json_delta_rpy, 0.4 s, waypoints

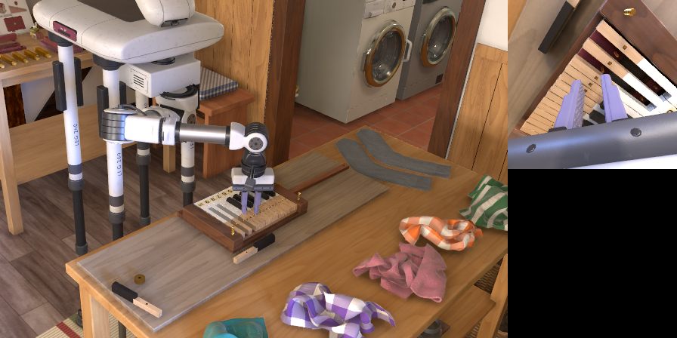R 663 -80 96, -1 0 -100, -61 -79 0, 22. Base. Camera 1625 -1131 1043, -58 64 -50, 71 70 7

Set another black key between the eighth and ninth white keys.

{"arm": {"position": {"x": 57.7, "y": -29.3, "z": -2.2}, "rotation": {"roll": -0.2, "pitch": -0.5, "yaw": -40.6}}, "base": {"forward": 0.0, "left": 0.1, "turn_left": 0.0}}
